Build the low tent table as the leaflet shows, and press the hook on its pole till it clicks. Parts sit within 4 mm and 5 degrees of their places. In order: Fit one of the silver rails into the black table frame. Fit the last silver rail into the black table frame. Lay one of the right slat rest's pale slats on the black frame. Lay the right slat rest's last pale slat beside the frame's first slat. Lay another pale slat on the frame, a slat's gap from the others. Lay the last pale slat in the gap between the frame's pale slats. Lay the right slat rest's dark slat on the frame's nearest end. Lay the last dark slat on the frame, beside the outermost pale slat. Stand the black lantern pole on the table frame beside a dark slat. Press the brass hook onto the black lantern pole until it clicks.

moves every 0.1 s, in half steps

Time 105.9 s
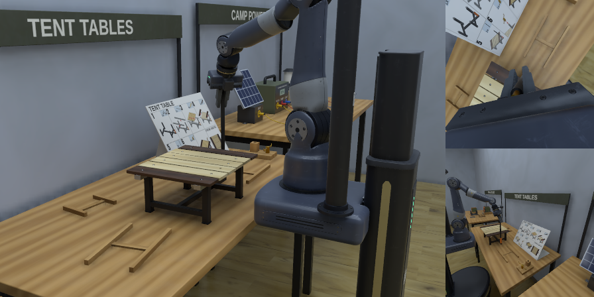C515 R498567654487590540595499532013e558478575

R503510498
hold
hold
hold
R500492500
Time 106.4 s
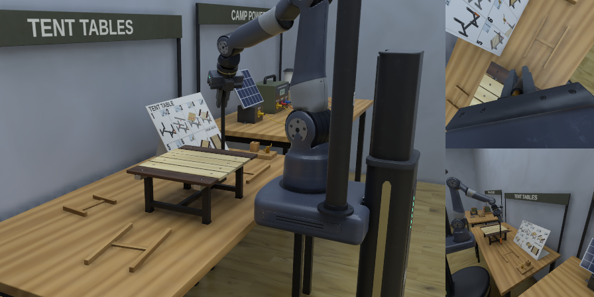C515 R498567654486590541595500532013e558478575

R503472498
R515454489
R529448479
R537446473
R534452473
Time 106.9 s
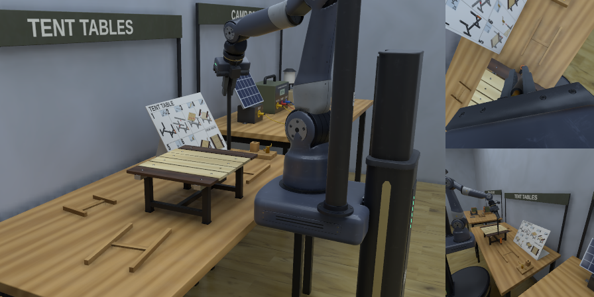C515 R505555649486590541595500532013e566478567

R522470482
hold
hold
hold
hold
hold
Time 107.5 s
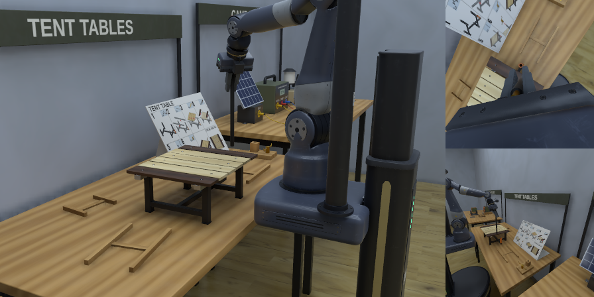C515 R506552648486590541595500532013e569479563

R481520518
R460540534
R460552534
R475552520
R491538509
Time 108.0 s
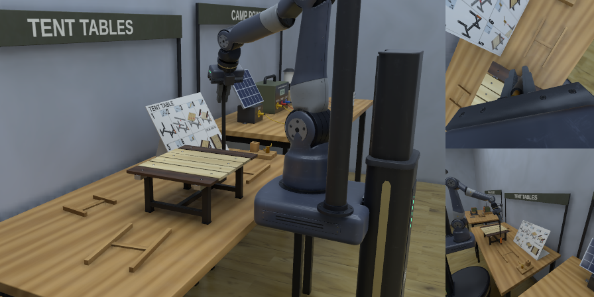C515 R499564654486590541595500532013e560478573

R498522504
hold
R502502499
hold
hold
R501502502
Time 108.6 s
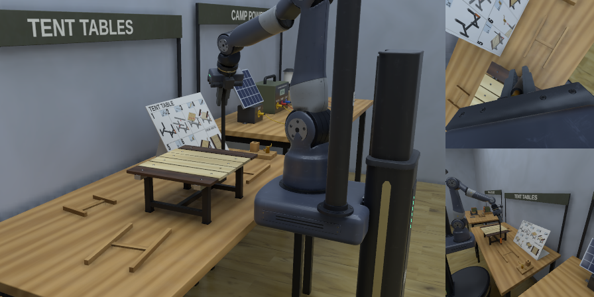C515 R499565654486590541595500532013e559478574

hold
R501504502
R501506502
R501510502
R502512499
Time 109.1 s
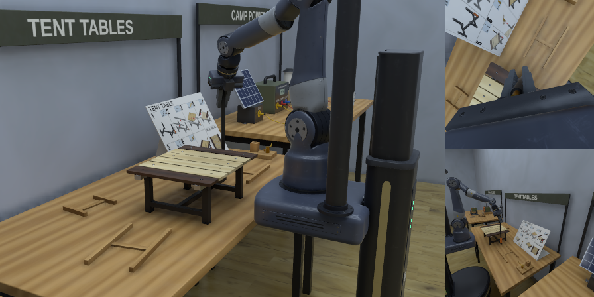C515 R499568655486590541595500532013e558478575

R502508499
hold
R500500500
hold
R500504500
R502522499
R502542499
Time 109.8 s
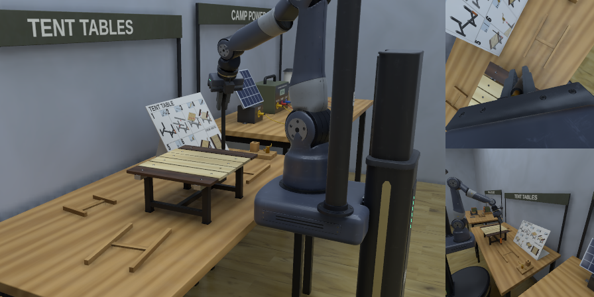C515 R499570655486590541595500532013e557478576

R502552499
R502550499
R502538499
R502524499
hold
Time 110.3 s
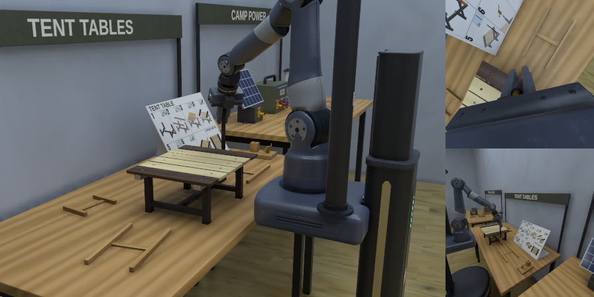C515 R499582655486590542595500532013e553479581

hold
R502500499
hold
R502500499498500501525
hold
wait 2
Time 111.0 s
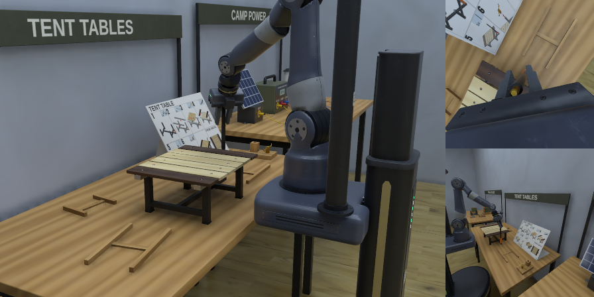C515 R499582654486590541595500532032e553479581

hold
hold
hold
hold
hold
